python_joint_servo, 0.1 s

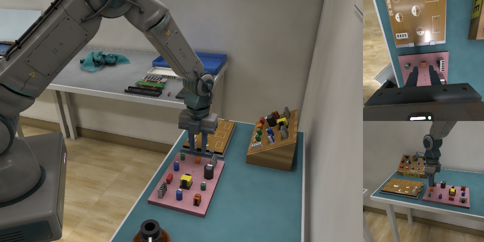R joints -2 43 12 102 -14 36 -32, 569 98 70, 0 0 -100, 81 -59 0, 28. Torso joints 488. Camera 307 -649 616, 24 84 -49, 96 -28 -2
arm.servo_j([-0.027, 0.745, 0.217, 1.785, -0.246, 0.632, -0.554])
arm.gripper.move(0.028)
torso.move(0.488)

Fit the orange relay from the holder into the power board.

arm.servo_j([-0.026, 0.748, 0.214, 1.785, -0.248, 0.630, -0.555])
